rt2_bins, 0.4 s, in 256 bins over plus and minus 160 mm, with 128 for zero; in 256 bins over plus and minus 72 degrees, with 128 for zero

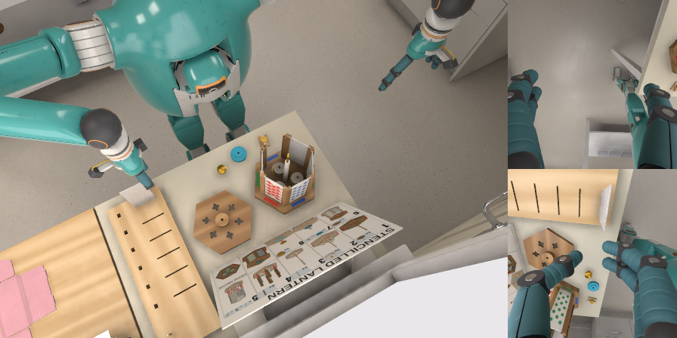R 321 -260 1055, 3 1 -100, -99 -15 -3, 24, tips 0 -21 146, 12 20 147, -12 20 146. L 416 432 1107, 0 0 -100, 0 -100 0, 126, tips 0 75 145, 12 -74 147, -12 -74 147. Base. Camera 733 -149 1885, -33 15 -93, 47 88 -3

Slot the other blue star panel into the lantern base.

0 117 93 104 128 127 115 207 128 128 128 128 128 128 128 128 128 128 128 128 128 128 128 0 128 128 128 128 128 128 128 128 128 128 128 128
